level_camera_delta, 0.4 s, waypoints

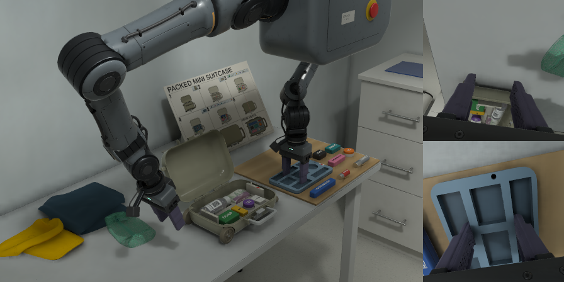R 241 853 1579, 0 100 0, -72 0 70, 56. L -130 759 1194, 26 93 27, -73 0 69, 50. Base. Camera 877, -1 41 91, 100 4 0

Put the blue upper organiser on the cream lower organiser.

R498447499500500500493 L500500500500500500500 B500500500
